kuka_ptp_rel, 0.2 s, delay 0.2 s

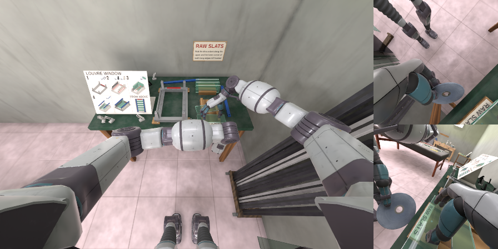R joints 65 36 -68 68 106 -77 -73, 670 -173 50, -20 1 -98, -11 99 3, 87, tips 22 4 153, 34 111 155, 9 112 154. L joints 57 9 -86 99 38 -89 -108, 501 -196 14, 72 -21 -66, 64 -17 75, 0, tips 16 -50 151, 34 -66 154, 7 -69 156. Torso joints 558. Base. Head 0 54. Camera 112 2 728, 58 0 -81, 0 -100 0

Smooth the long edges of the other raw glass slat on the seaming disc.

R: PTP_REL {A1 0.02, A2 -0.05, A3 -0.02, A4 -0.05, A5 -0.02, A6 -0.01, A7 0.02}
R: GRIP(71.9)
